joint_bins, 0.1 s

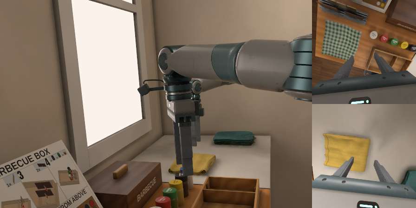R joints 99 58 -104 104 94 -82 55, 586 -369 871, 0 1 -100, -16 -99 -1, 80. L joints 111 55 -100 104 -77 95 64, 575 348 1001, -1 1 -100, 27 -96 -1, 80. Torso joints 622. Base. Camera 497 1105 1258, 18 -98 -13, -98 -17 -8

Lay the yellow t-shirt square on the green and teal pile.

128 131 128 129 128 128 126 160 128 128 128 128 128 128 128 159 128 128 129 130
